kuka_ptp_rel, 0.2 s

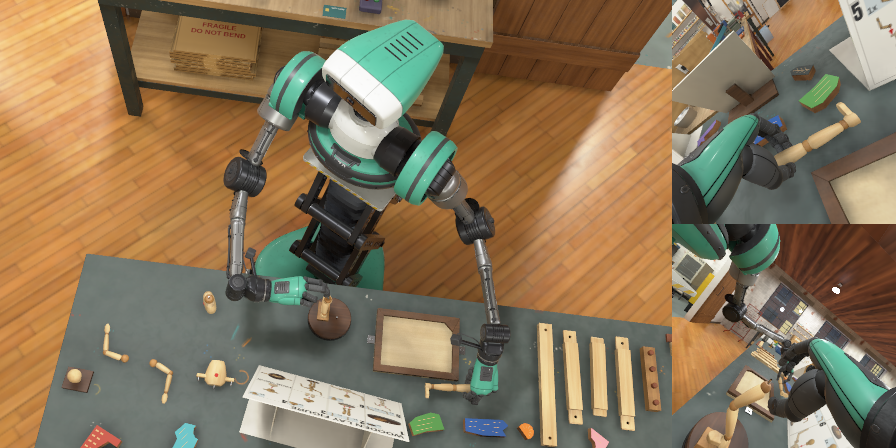R joints 49 2 -47 59 116 -89 -85, 384 140 1092, -40 57 -71, -41 58 70, 50, tips 15 14 124, 24 79 126, 6 79 125, -10 40 66, -21 39 59. L joints -23 30 46 95 42 -62 -3, 293 627 930, 2 -4 -100, -84 -54 1, 18, tips 15 -30 124, 23 -62 125, 6 -64 125, -10 -41 57, -22 -41 52. Torso joints 408. Base. Camera 1018 418 2926, -41 -17 -90, -57 81 11

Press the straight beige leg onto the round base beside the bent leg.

R: PTP_REL {A1 -0.25, A2 0.26, A3 0.05, A4 0.63, A5 -0.05, A6 0.33, A7 0.30}
R: GRIP(50.4)
L: PTP_REL {A1 -0.59, A2 -0.78, A3 0.06, A4 1.44, A5 -0.50, A6 1.16, A7 -0.48}
L: GRIP(2.8)
